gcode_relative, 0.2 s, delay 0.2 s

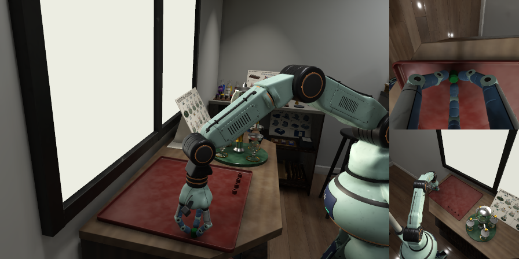R 521 372 31, 0 0 -100, 85 -52 0, 22, tips 0 -21 145, 16 9 145, -16 9 144. Base. Camera 352 1048 562, 25 -92 -31, -96 -27 4

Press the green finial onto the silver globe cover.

G91 G1 X0.0 Y0.0 Z-0.5 A0.0 B0.0 C0.0 S29.8
M100 (thumb) 0.0 -1.6 0.7
